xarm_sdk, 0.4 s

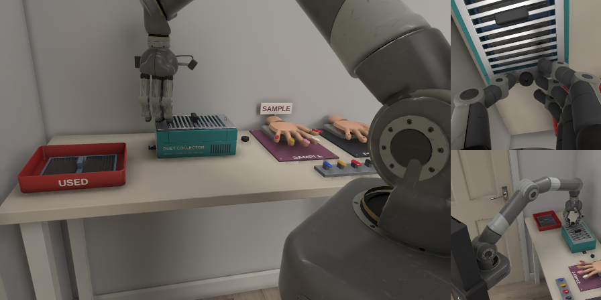R 727 -119 110, 0 0 -100, -65 76 0, 33, tips 0 -29 176, 30 27 178, 0 27 178, -30 27 178. Base. Camera 31 415 347, 60 -71 -37, -75 -66 6
arm.set_servo_cartesian([726.6, -119.1, 110.1, 179.9, -0.2, -139.3])
arm.set_gripper_position(182)
arm.move_thumb(0.0, -29.1, 175.9)
arm.move_index(30.3, 26.9, 178.3)
arm.move_middle(0.0, 26.8, 178.4)
arm.move_ring(-30.3, 26.6, 177.7)
base.move(0.0, 0.0, 0.0)

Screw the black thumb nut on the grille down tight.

arm.set_servo_cartesian([725.9, -118.8, 108.8, 179.8, -0.2, -124.4])
arm.set_gripper_position(184)
arm.move_thumb(0.0, -29.0, 176.0)
arm.move_index(30.3, 27.2, 178.4)
arm.move_middle(0.0, 26.7, 178.4)
arm.move_ring(-30.3, 26.9, 177.8)
